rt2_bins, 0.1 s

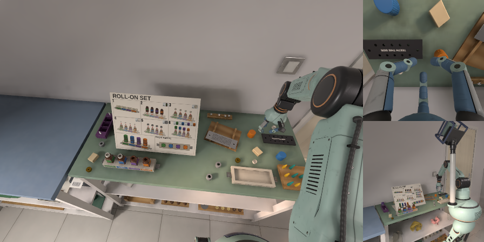R 574 -168 884, 0 0 -100, 50 87 0, 33, tips 0 -24 146, 22 13 146, -21 12 147. Base. Camera 44 218 1562, 62 7 -78, 11 -99 0

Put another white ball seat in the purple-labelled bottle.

0 139 113 126 128 128 128 194 128 128 128 128 128 128 128 128 128 128 128 128
